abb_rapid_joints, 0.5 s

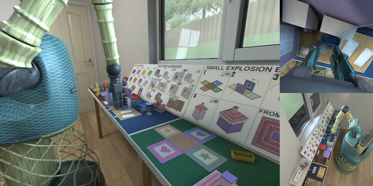R joints 145 -8 47 133 -56 -25 67, 412 112 29, 3 3 -100, 48 -88 -1, 36. Torso joints 441. Camera 567 -686 304, -2 97 -24, 100 1 -5
MoveAbsJ [145.1,-7.8,46.6,132.8,-56.0,-24.5,67.3], vmax, fine, tool0;
g_MoveTo 35.6;
Set_torso [441.0];

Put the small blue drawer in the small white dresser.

MoveAbsJ [144.4,-7.5,46.5,131.7,-55.7,-25.3,66.4], vmax, fine, tool0;
g_MoveTo 31.6;
